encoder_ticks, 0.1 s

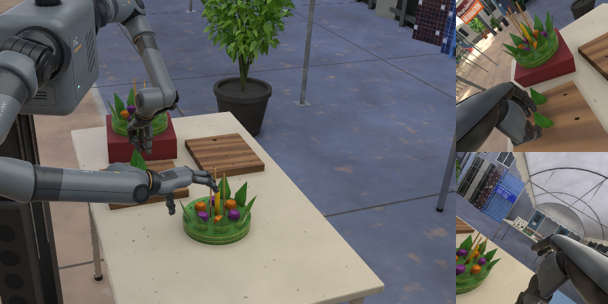R joints -15 72 -23 122 -136 3 -164, 417 -159 272, 37 35 -86, 76 42 50, 96, tips 17 -13 122, 29 106 123, 6 107 125, -18 107 121. L joints 22 83 -74 123 -127 78 7, 208 323 146, 12 -14 -98, 63 -75 18, 26, tips 17 -25 124, 25 -68 124, 6 -68 125, -13 -40 67. Torso joints 867. Base. Camera 547 -1357 1038, -3 88 -47, 100 5 3
1873,2868,1788,3438,502,2077,182,96,17,-13,122,29,106,123,6,107,125,-18,107,121,2295,2988,1205,3442,608,2936,2129,26,17,-25,124,25,-68,124,6,-68,125,-13,-40,67,867,0,0,2048

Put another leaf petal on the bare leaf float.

1873,2867,1789,3438,502,2078,181,96,17,-13,122,29,106,124,6,107,125,-18,107,121,2265,3079,1164,3478,509,2867,2016,27,17,-25,124,25,-68,124,6,-68,125,-13,-40,67,867,0,0,2048
